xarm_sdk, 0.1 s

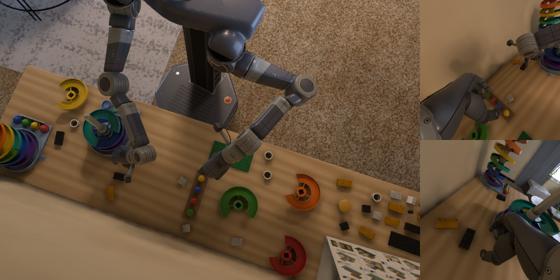R 590 -3 810, 21 0 -98, 15 -99 3, 31, tips 15 15 124, 15 79 125, 6 43 74, -10 40 66, -21 39 60. L 434 326 998, 2 -27 -96, -97 24 -8, 28, tips 15 -17 125, 15 -76 126, 7 -44 74, -10 -40 66, -21 -39 60. Base. Camera 581 428 2250, -19 -11 -98, -49 87 0
right.set_servo_cartesian([589.6, -2.8, 809.9, 178.0, -11.9, 9.0])
right.set_gripper_position(272)
right.move_thumb(15.1, 15.3, 124.1)
right.move_index(14.9, 78.7, 125.2)
right.move_middle(6.1, 43.4, 73.8)
right.move_ring(-9.8, 40.0, 66.1)
right.move_little(-21.4, 38.7, 59.6)
left.set_servo_cartesian([433.6, 326.5, 998.3, -175.0, -15.0, -105.0])
left.set_gripper_position(245)
left.move_thumb(15.4, -17.3, 124.5)
left.move_index(15.0, -76.1, 125.7)
left.move_middle(6.7, -43.9, 74.3)
left.move_ring(-9.8, -40.3, 66.2)
left.move_little(-21.5, -38.8, 59.6)
base.move(0.0, 0.0, 0.0)

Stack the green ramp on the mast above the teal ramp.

right.set_servo_cartesian([589.3, -0.5, 810.2, 177.9, -11.9, 9.0])
right.set_gripper_position(271)
right.move_thumb(15.2, 15.3, 124.1)
right.move_index(14.9, 78.9, 125.2)
right.move_middle(6.1, 43.9, 73.3)
right.move_ring(-9.9, 40.1, 65.9)
right.move_little(-21.0, 39.2, 59.2)
left.set_servo_cartesian([433.4, 329.6, 997.3, -175.1, -15.0, -105.0])
left.set_gripper_position(247)
left.move_thumb(15.5, -17.1, 124.5)
left.move_index(15.1, -75.5, 125.7)
left.move_middle(6.7, -43.9, 74.0)
left.move_ring(-9.8, -40.4, 66.3)
left.move_little(-21.1, -39.3, 59.3)
base.move(-4.9, 22.9, 0.0)
